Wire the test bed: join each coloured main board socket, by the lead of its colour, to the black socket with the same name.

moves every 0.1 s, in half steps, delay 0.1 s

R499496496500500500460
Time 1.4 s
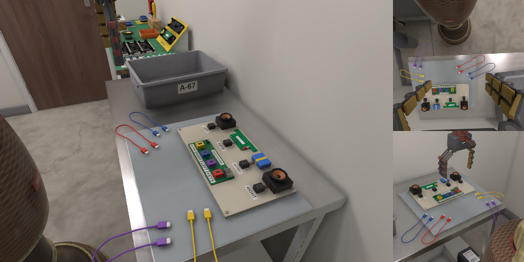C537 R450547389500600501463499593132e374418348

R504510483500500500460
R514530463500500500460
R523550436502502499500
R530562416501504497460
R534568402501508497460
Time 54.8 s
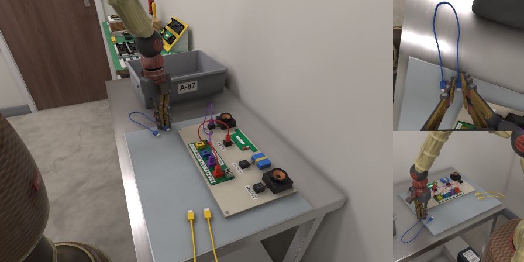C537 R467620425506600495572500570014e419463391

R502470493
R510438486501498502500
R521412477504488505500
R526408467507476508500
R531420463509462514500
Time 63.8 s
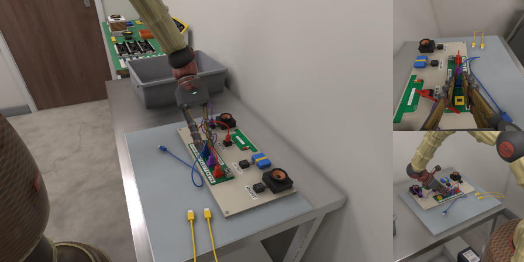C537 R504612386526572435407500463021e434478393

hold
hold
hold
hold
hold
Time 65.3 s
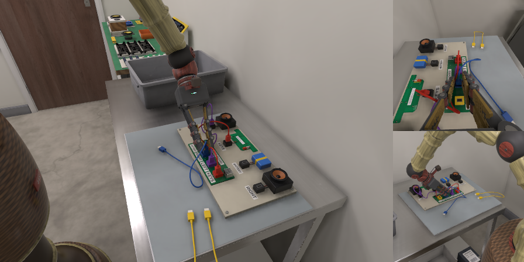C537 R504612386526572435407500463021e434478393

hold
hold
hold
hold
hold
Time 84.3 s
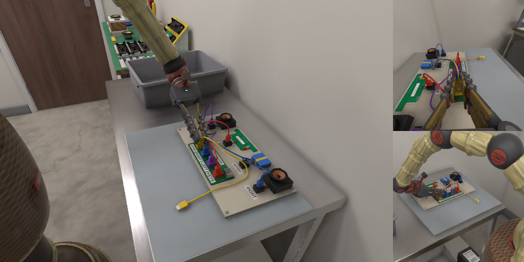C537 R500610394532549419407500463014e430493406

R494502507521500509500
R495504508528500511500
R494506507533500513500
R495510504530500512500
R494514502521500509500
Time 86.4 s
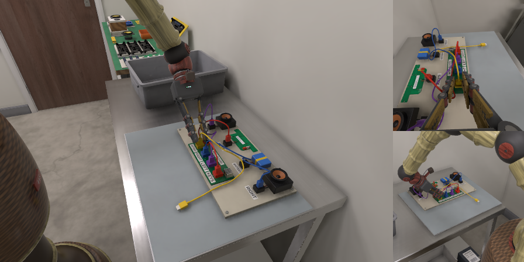C537 R499612396526572435407500463021e430480398

hold
R491472516
R485446533500502500507
R482420543502508499500
R480416537503520501500
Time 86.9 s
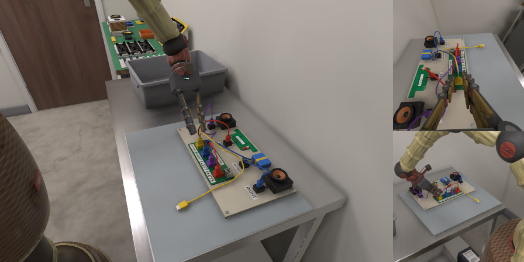C537 R497605401525572435407501464022e427477399

R489424523507538502500
R496442508510552503500
R501456497511560502500
R500460494513562501500
R498464490513562500500
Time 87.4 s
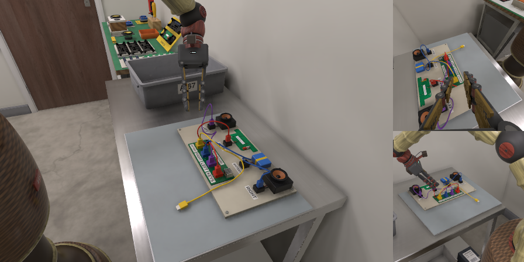C537 R495589406497577436400500505029e429473397

R497466486510562498500
R498470484509562496500
R501474480511562494500
R500476478511562494500
R498476477510562492500
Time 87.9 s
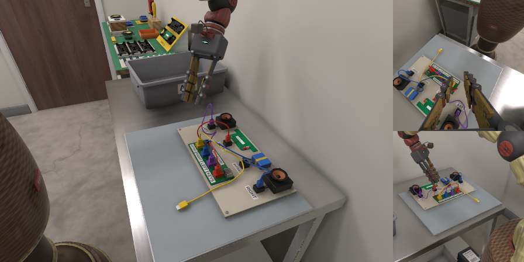C537 R495581403468583455419500558029e437473387

R497478475507562491500
R497480475507560491500
R495482476507560491500
R496482474507560489500
R496484472505560490500
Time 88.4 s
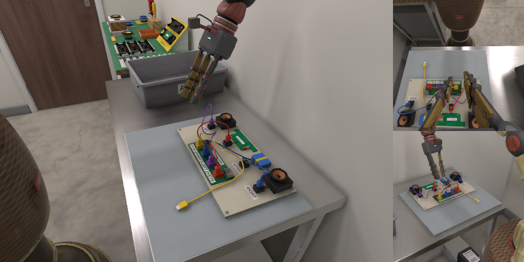C537 R495576397458589483463500593029e439465374

R496484472503560490500
R496486472500560489500
R495488470500560487500
R493490471500560487500
R493488471498560488500
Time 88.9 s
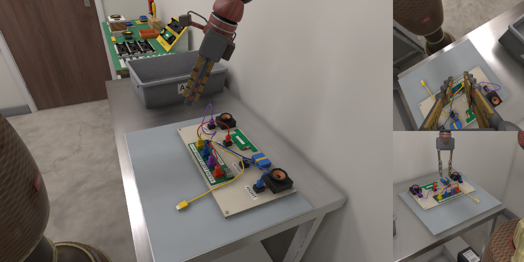C537 R494574390464593507519500598029e434454361

R493492471496560489500
R493494471496558489500
R495494470495558491500
R495494470493560492500
R494498468491560493500
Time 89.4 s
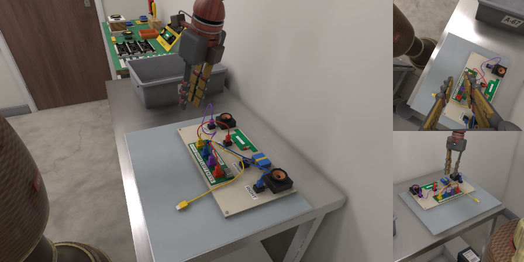C537 R493572382481596518569500573029e424444352

R492500469491560493500
R495500470489560493500
R494502468489560493500
R496504467488560496500
R496504465489560498500
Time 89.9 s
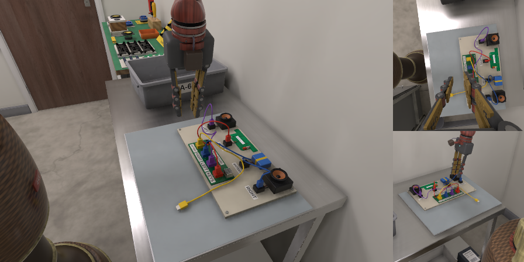C537 R492574373496599516597500524029e416438348

R497508465489560500500
R499512462489560500500
R498514460487560500500
R498516460488560502500
R498522460489560504500
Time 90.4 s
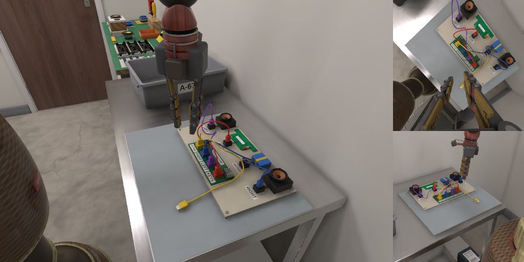C537 R492577363501600506595500468029e414437347

R499526458489560504500
R499534453489560506500
R501542451491558505500
R499558447494552507500
R500570444494544507500
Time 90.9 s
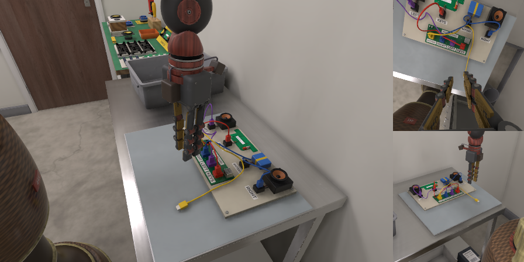C537 R493587351496600497564501423029e421442345

R499584451497526503500
R499590464497510499500
R495580481
R497558493
R497530499
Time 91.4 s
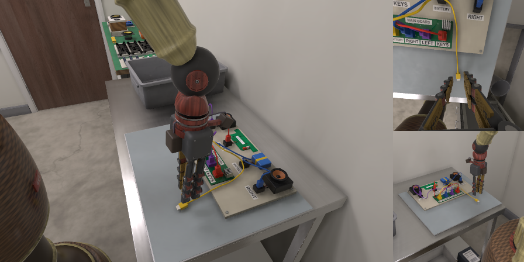C537 R493610341493600496550500413029e434456341

hold
R498496501
hold
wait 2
R497496503
hold
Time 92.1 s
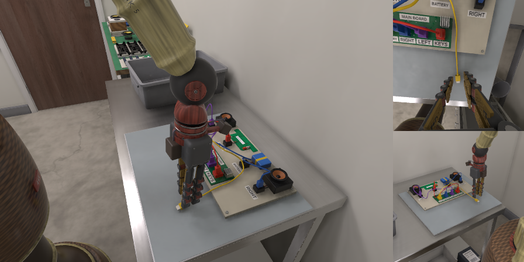C537 R493612341493600496550500414029e435458341

R497496503
hold
hold
hold
R503510503
